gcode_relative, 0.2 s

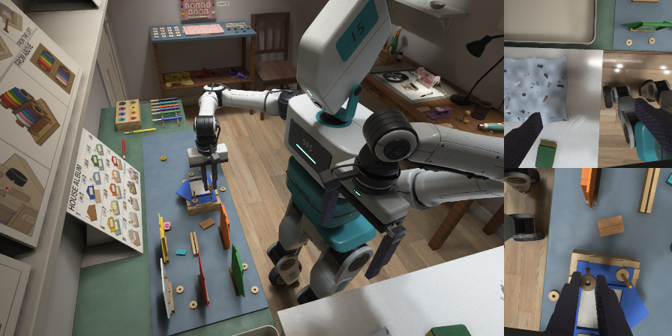R 386 -209 124, 0 0 -100, 98 -18 0, 21. L 287 334 403, 0 0 -100, 0 -100 0, 128. Base. Camera 634 570 912, -36 -67 -65, -89 45 3

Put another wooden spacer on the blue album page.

T1 G91 G1 X0.0 Y-0.2 Z-2.5 A0.0 B0.0 C0.0 S0.0
